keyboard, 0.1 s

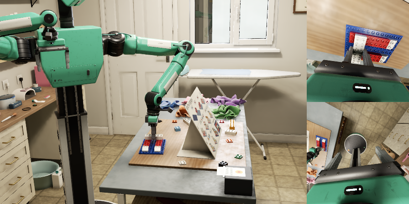R -443 257 1522, 0 100 0, -92 0 -39, 110. L -21 702 1818, -2 100 0, -11 0 -99, 31. Base. Camera 1604, -1 27 96, 100 3 0

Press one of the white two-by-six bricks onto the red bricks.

L> f3 x10
